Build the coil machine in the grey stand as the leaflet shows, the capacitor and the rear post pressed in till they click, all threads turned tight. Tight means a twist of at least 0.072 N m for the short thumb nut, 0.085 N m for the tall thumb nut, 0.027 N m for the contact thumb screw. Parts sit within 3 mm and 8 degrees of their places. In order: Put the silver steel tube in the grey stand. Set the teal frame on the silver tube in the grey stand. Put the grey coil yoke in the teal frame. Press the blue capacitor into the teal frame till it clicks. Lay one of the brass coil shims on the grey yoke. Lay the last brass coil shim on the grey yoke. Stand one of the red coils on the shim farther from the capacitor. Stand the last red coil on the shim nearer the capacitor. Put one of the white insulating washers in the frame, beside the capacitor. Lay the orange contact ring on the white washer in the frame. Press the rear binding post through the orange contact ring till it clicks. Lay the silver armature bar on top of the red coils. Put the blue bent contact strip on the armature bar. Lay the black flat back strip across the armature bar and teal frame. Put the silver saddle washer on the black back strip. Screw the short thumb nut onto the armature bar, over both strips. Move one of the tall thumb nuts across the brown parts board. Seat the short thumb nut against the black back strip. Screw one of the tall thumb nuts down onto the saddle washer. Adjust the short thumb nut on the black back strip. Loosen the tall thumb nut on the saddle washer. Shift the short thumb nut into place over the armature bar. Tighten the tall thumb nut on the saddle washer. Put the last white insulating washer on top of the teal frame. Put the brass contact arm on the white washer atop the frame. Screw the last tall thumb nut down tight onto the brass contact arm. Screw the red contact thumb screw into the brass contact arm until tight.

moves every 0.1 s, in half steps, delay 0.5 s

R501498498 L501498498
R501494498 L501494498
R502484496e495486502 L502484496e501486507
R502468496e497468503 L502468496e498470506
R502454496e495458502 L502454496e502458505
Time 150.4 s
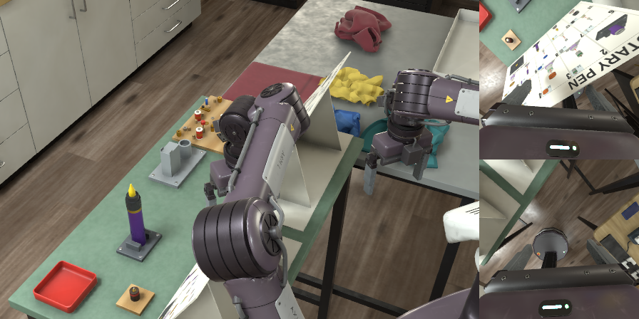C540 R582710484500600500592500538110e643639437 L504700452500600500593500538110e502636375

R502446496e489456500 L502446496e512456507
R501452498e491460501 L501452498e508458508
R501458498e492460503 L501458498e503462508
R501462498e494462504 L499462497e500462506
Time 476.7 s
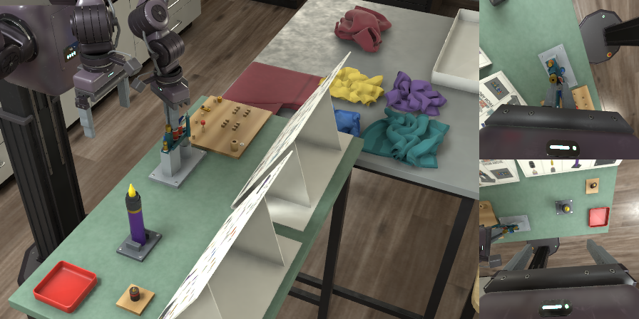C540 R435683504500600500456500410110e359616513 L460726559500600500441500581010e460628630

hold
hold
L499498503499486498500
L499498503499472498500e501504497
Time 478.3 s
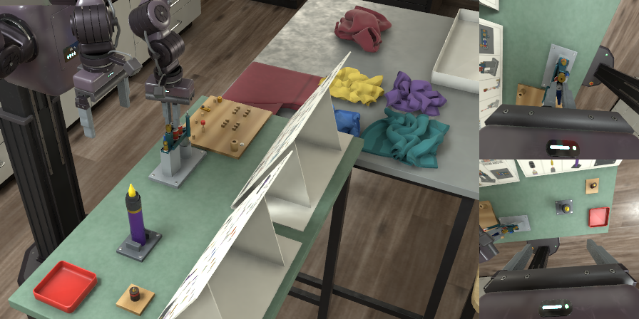C540 R435683504500600500456500410110e359616513 L460726559500600500403500524010e464633631

L499498504499522498500
L499498503500514500500
L499498503
hold
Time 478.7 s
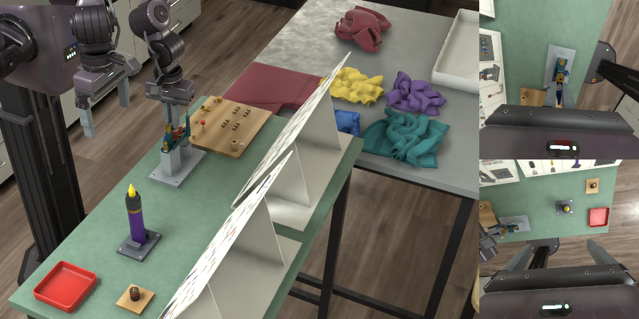C540 R435683504500600500456500410110e359616513 L460726558500600500406500535010e464633631

hold
L499500503496500501500
L499502503494500502500
L499502504493500504500
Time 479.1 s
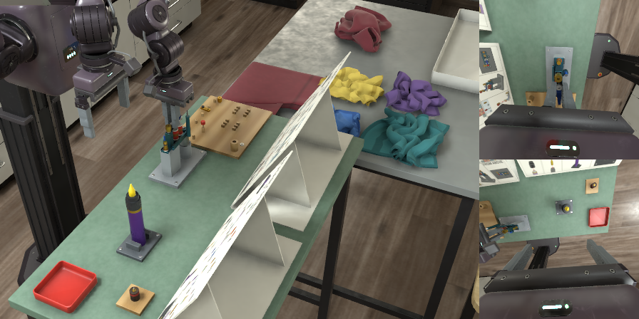C540 R435683504500600500456500410110e359616513 L460726559500600500412500548010e462631631

L499504504495500504500
hold
L499504503498502501500
L499504503498510501500
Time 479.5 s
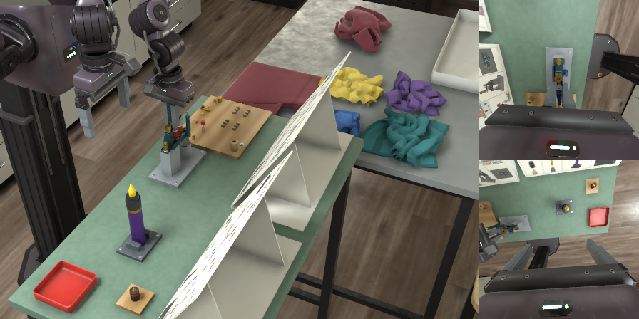C540 R435683504500600500456500410110e360616513 L460726558499600499412500548010e463631631

L499504504500518500500
L499504504500522500500
L499504504500520500500
L499504504500514500500
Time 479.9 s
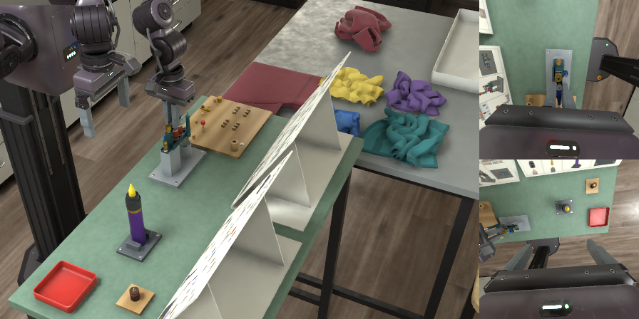C540 R435683504500600500456500410110e360616513 L460726558498600496412500548010e465632634

hold
hold
L499504504500514500500
L499504504500530500500
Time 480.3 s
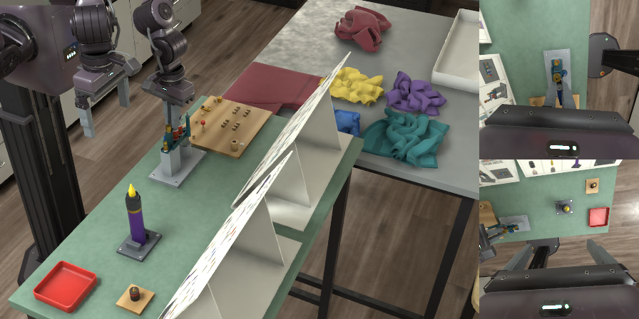C540 R435683504500600500456500410110e360616513 L460726558497600496418500558010e464632634

L499504504500536500500
L499504504500534500500e488492489
L499504504500522500500
hold
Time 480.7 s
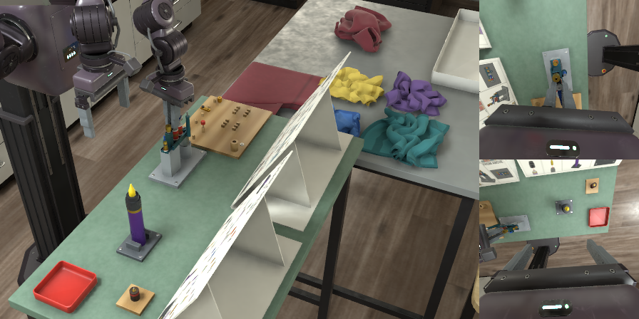C540 R435683504500600500456500410110e360616513 L460726558497600496423500564010e464631634

hold
L499500503
hold
hold
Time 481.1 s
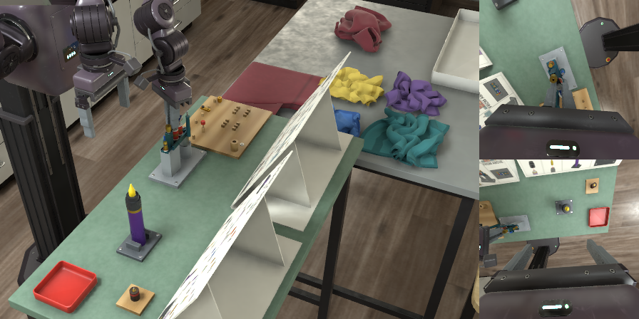C540 R435683504500600500456500410110e360616513 L460726558496600497441500581010e462629633

hold
L499500503500500500510
L499500503500500500507
hold
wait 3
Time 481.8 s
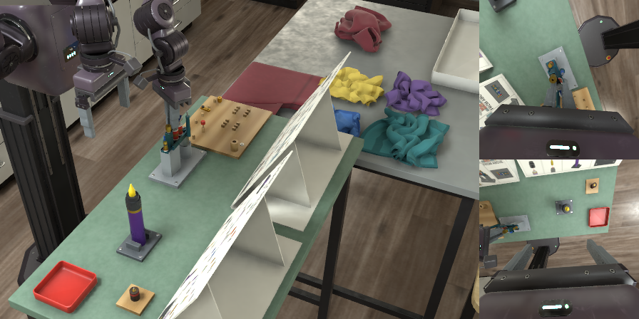C540 R435683504500600500456500410110e360616513 L460726558496600497442500581010e462629633

L499498504500498500500
L499498504501478497500
L499498504501452497500
L499498503503438497500
L501498502503430497500
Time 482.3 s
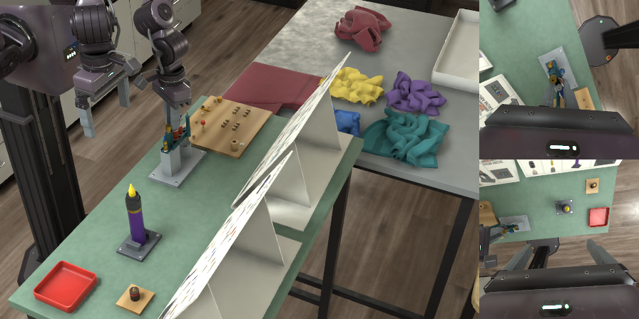C540 R435683504500600500456500410110e360616513 L460726558496600497442500582017e462629633

L499498503504428499500e505514488
L499500504504428499500
L499498504504430499500
L499498503502434499483
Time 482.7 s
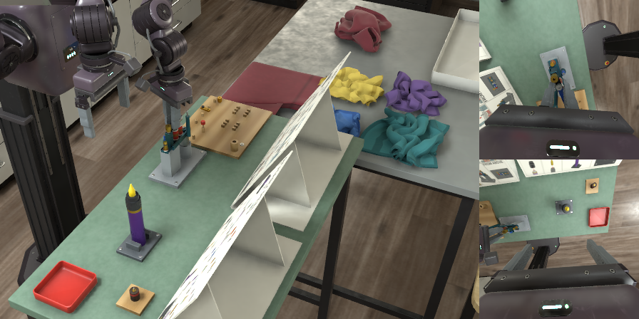C540 R435683504500600500456500410110e359616513 L460726559497600497428500570017e463630633

L499500503500456500500
hold
L499498504499498498500
hold
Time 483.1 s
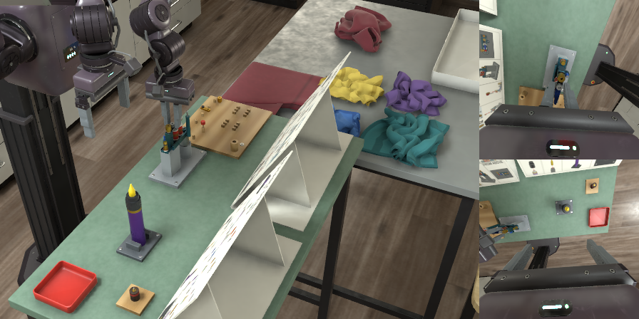C540 R435683504500600500456500410110e359616513 L461726558500600499402500522017e464633631

L497498503500500500500
hold
hold
hold
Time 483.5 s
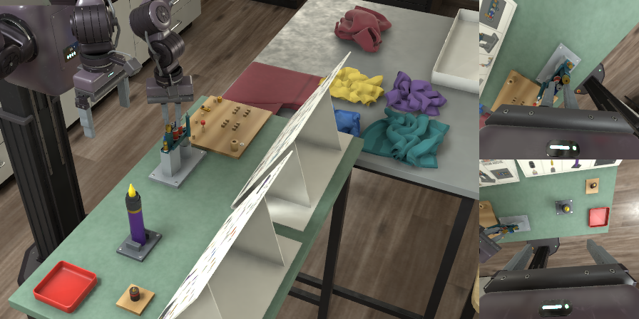C540 R435683504500600500456500410110e359616513 L461726558500600500401500489017e466636631

hold
hold
hold
L499502503
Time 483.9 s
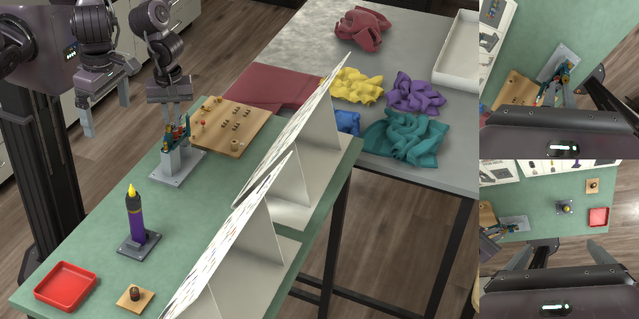C540 R435683504500600500456500410110e359616513 L460726559500600500401500489011e466636631

L499502503500504500500
L499504503500528500500e493492498
L499504503500556500500
L499504504500568500500
L499504504500568500500
L499504504500568500500e486484496
L499504504500570500500
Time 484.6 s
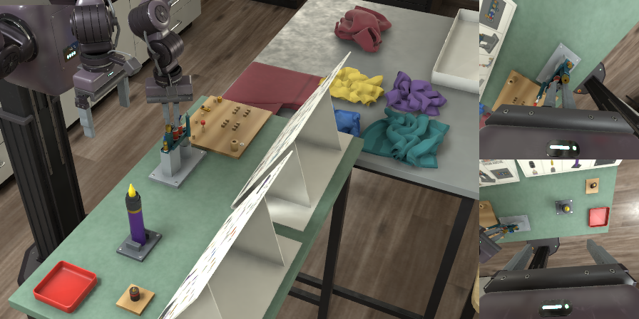C540 R435683504500600500456500410110e360615513 L460726559500600500400500493011e466636631

L499504504500570500500
L499504504500564500500
L499504504500540500500
hold
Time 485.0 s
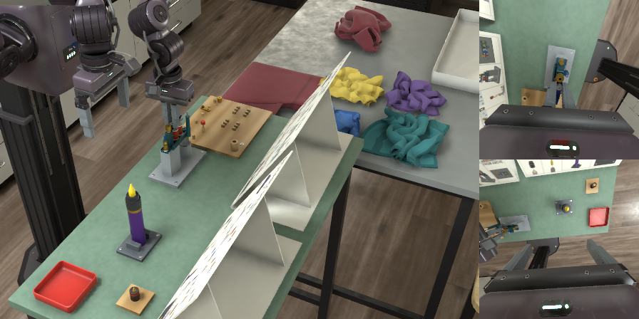C540 R435683504500600500456500410110e360616513 L460726558500600500409500542010e464633631

L499504504500504500500
hold
hold
L499498503500500500500
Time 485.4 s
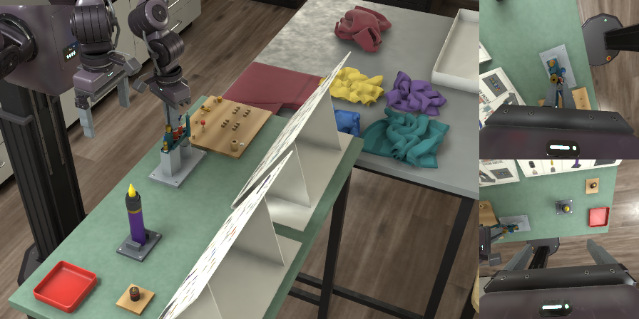C540 R435683504500600500456500410110e360615513 L460726558500600500438500579010e461629631

hold
hold
hold
L499500503500500500510
L499500504500500500507
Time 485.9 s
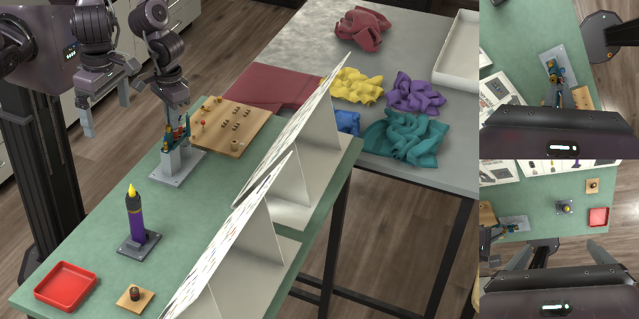C540 R435683504500600500456500410110e360615513 L460726558500600499441500581010e461629631

hold
L499502504
L499500503500498500500
L499498503500478500500
L499496503500450500500
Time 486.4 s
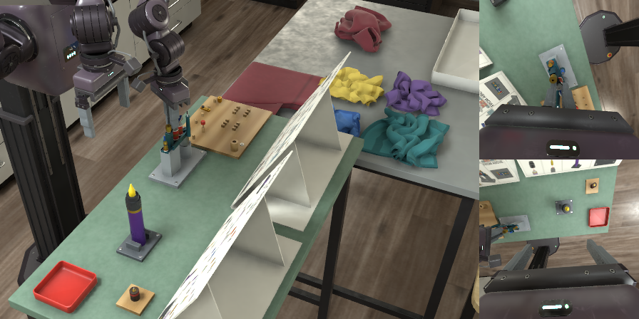C540 R435683504500600500456500410110e360615513 L460726558500600500441500580010e461629631

L499498504500434500500
L499498503500432500500
L499500503500432500500e509514495
L499500503499432498500
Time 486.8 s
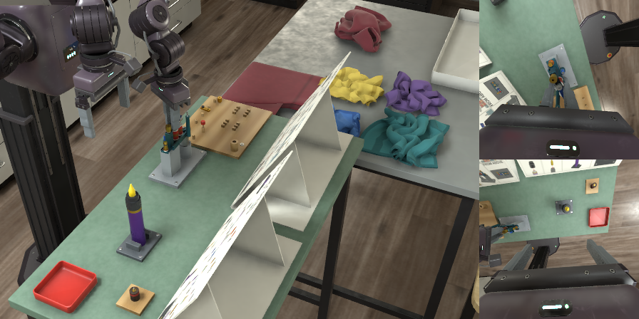C540 R435683504500600500456500410110e359615513 L460726559500600500438500579017e461629631

L497500503499430498500
L499498503500428500490
L501498504500450500500
L499500504500482500500
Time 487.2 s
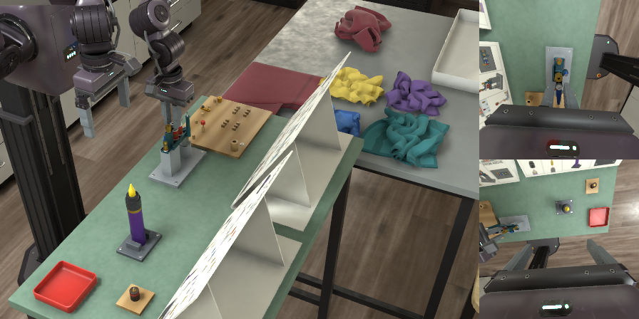C540 R435683504500600500456500410110e359615513 L460726558499600500408500540017e464633631

hold
hold
L499498503
L499498503500500500496
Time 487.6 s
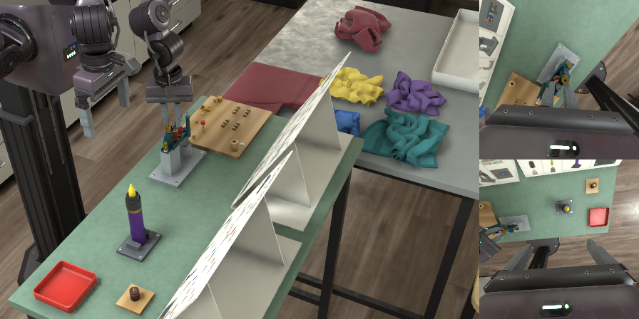C540 R435683504500600500456500410110e359615513 L460726558500600500401500489017e466636631

hold
hold
L499498503500530500500
L499498503500558500500e487484498
L499498503500568500500
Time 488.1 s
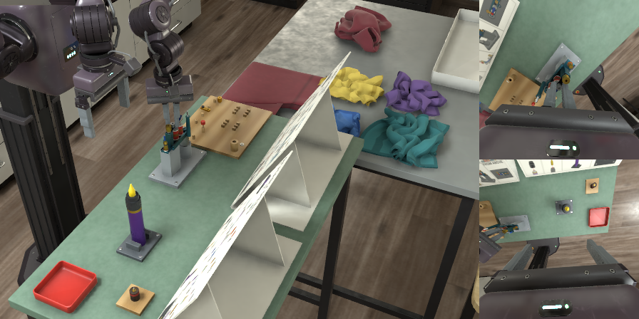C540 R435683504500600500456500410110e359615513 L460726559500600500401500486011e467637631

L499498504500572500500
L499498504500574500500
L499498504500572500500e484480497
L499498504500570500500
L497498503500564500500
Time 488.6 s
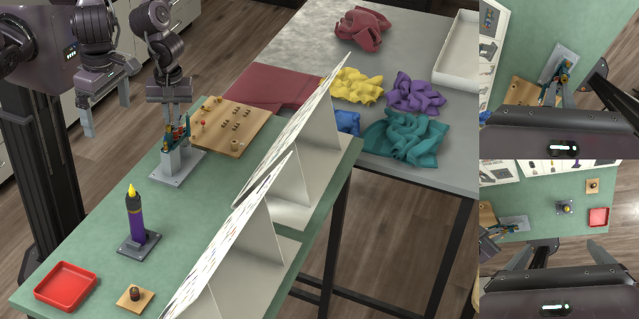C540 R435683504500600500456500410110e359615513 L460726558500600500400500507011e465635631

L497498503500540500500
hold
hold
L499498504500500500510
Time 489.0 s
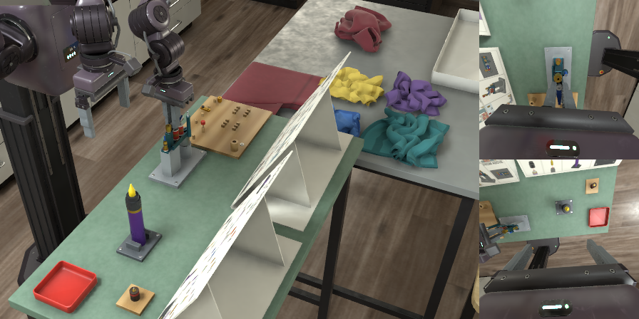C540 R435683504500600500456500410110e359615513 L461726558500600500419500559011e463631631

L499498504500500500507
L499500503
hold
hold
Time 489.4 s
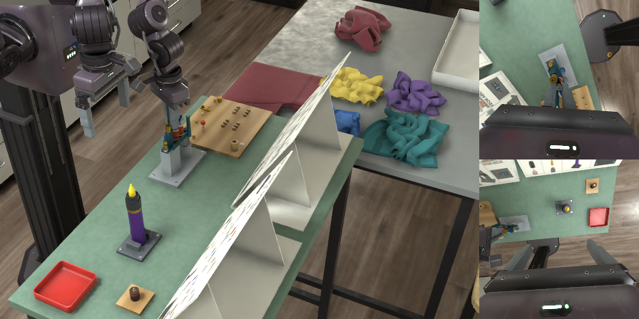C540 R435683504500600500456500410110e359615513 L460726558500600500441500581011e461629630

hold
L499498504498496501500
L499498504498472501500
L499498504500446500500e508512498
L499498503500434500500
